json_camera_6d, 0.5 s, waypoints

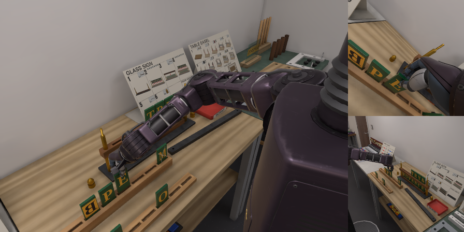R -177 188 792, 1 82 58, -74 -38 56, 4, tips 13 32 105, 20 49 105, 5 49 105, -8 33 51, -17 33 46. Base. Camera 729, -1 -82 -58
{"arm": {"position": [-0.177, 0.188, 0.792], "rotation": [-0.675, 0.431, -0.599, -0.738, -0.381, 0.557], "gripper": 0.004, "thumb": [0.013, 0.032, 0.105], "index": [0.020, 0.049, 0.105], "middle": [0.005, 0.049, 0.105], "ring": [-0.008, 0.033, 0.051], "little": [-0.017, 0.033, 0.046]}, "base": [0.000, 0.000, 0.000]}

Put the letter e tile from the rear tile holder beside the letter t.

{"arm": {"position": [-0.164, 0.094, 0.827], "rotation": [-0.675, 0.431, -0.599, -0.738, -0.380, 0.558], "gripper": 0.000, "thumb": [0.014, 0.044, 0.101], "index": [0.019, 0.043, 0.103], "middle": [0.005, 0.043, 0.103], "ring": [-0.008, 0.034, 0.048], "little": [-0.018, 0.033, 0.043]}, "base": [0.000, 0.000, 0.000]}
